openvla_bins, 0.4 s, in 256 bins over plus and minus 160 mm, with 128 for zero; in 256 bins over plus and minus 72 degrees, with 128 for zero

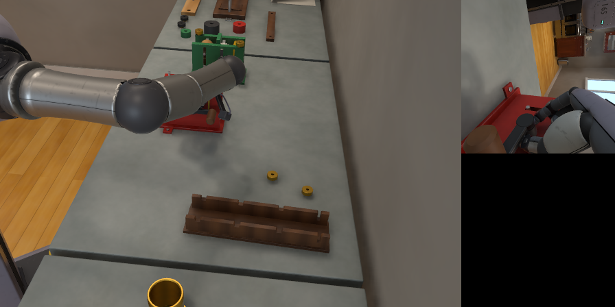R -97 -123 1133, 2 30 95, -99 -10 5, 8, tips 13 23 104, 14 51 105, 5 38 53, -9 36 47. Base. Camera 1515, 4 -77 -64

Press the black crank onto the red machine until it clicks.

128 131 124 128 128 128 0 128 128 128 128 128 128 128 128 128 128 128 128 128 128 128
